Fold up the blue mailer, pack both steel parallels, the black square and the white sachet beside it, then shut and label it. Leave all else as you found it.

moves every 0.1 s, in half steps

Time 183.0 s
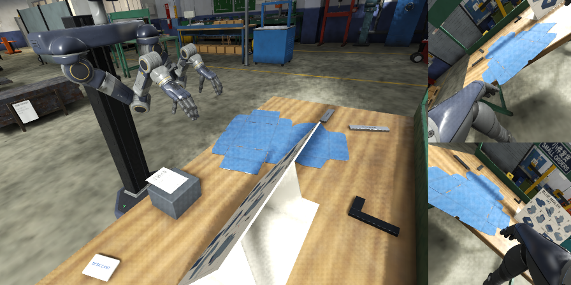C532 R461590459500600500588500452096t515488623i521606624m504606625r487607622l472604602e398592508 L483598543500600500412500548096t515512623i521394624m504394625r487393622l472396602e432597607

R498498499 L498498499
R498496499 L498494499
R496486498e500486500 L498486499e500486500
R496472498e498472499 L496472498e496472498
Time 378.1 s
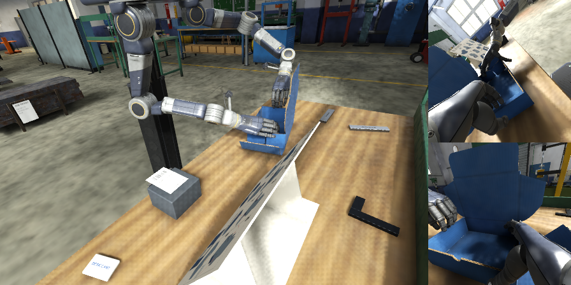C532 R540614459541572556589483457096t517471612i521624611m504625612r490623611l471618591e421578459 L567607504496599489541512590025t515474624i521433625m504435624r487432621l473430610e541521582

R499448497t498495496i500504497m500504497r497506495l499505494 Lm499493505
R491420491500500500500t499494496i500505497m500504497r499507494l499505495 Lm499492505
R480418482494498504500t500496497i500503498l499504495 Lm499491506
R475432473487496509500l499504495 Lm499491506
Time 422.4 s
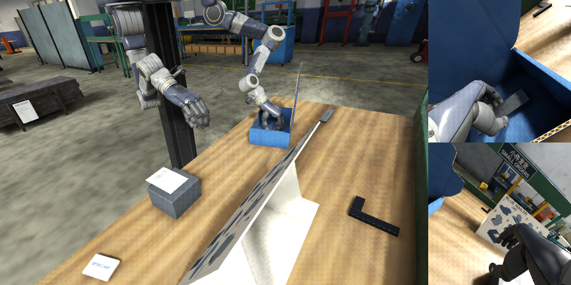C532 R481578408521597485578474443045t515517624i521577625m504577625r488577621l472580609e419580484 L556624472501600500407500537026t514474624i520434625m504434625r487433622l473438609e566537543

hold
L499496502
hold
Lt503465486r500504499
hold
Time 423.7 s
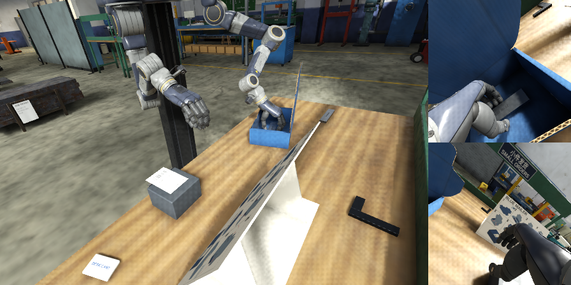C532 R481577408521597485578474443045t515517624i521577625m504577625r488577621l472580609e419580484 L556624472500600500407500537044t515483624i520424626m504424625r487425622l473426610e566537543

Lt500507500i501492500m500492500
Ll500494499
hold
Ll500499500
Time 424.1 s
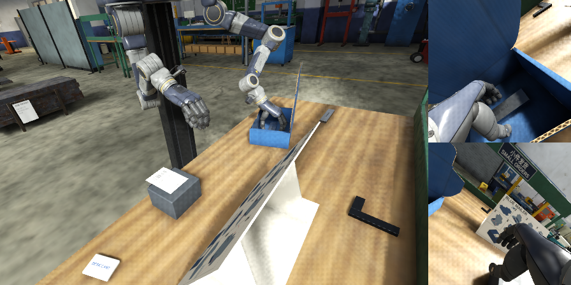C532 R481577408521597485578474443045t515517624i521577625m504577625r488577621l472580609e419580484 L556624472500600500407500537059t515490624i521417626m504416625r487416622l473414609e566537543

hold
hold
L499484502
L497444503
L494414508499500502500e519456515
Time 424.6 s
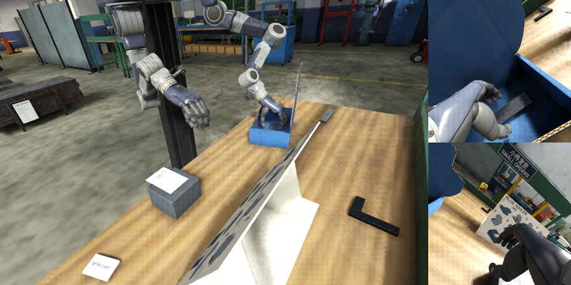C532 R481577408521597485578474443045t515517624i521577625m504577625r488577621l472580609e419580484 L556616473500600500407500537059t515490624i521417626m504416625r487416622l473414609e568535544

L497412521e521450522
L505428537500502500500e519452539
L516450558500504500500e515454564
L527468576500506500500e508454585
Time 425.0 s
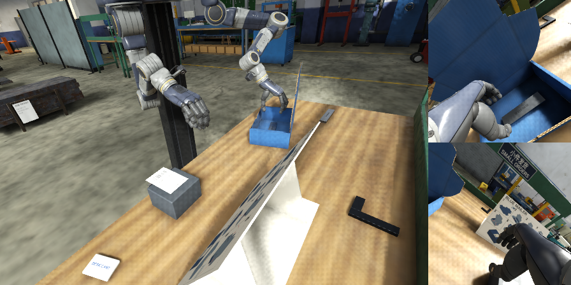C532 R481577408521597485578474443045t515517624i521577625m504577625r488577621l472580609e419580484 L558602482500600499408500539059t515490624i521417626m504416625r487416622l473414609e572524553

L535482588500508500500e500450603
L539490594500508500500e489446607
L540492597500506500500e479440605
L540492597502506501500
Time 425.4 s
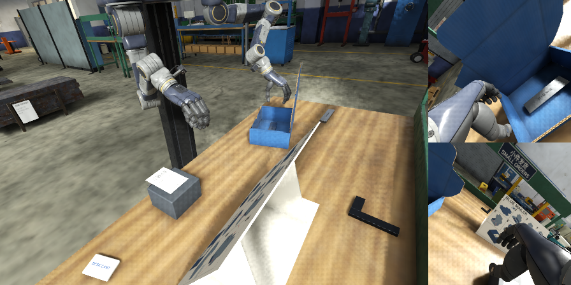C532 R481577408521597484578474443045t515517624i521577625m504577625r488577621l472580609e419580484 L566600501500600499410500543059t515490624i521417626m504416625r487416622l473414609e569512577

L540490597502508501500
L540490591500508500500e453436584
L548494574500506500500e462442555
L559498549500506500500e479454523
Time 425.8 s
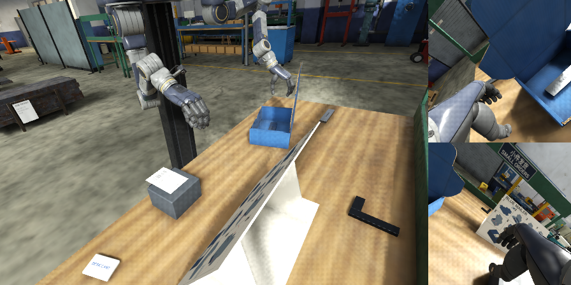C532 R481577408521597484578474443045t515517624i521577625m504577625r488577621l472580609e419580484 L577598522500600500413500549059t515490624i521417626m504416625r487416622l473414609e560498595

L571500517500508500500e500466491
L581504490500508500500e514484478
L589506472500506500500e523504469
L593508463501506498500e529510454
